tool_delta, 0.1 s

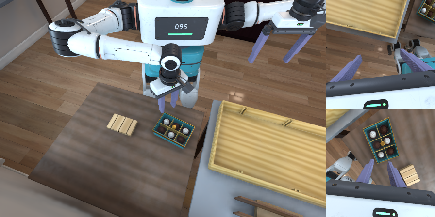R 32 592 398, 0 100 -1, -85 0 -53, 45. L 413 426 512, 0 100 0, -100 0 -4, 128. Base. Camera 735, 2 84 55, 100 -2 0

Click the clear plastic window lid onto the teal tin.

R491499497500499500500 L500500500
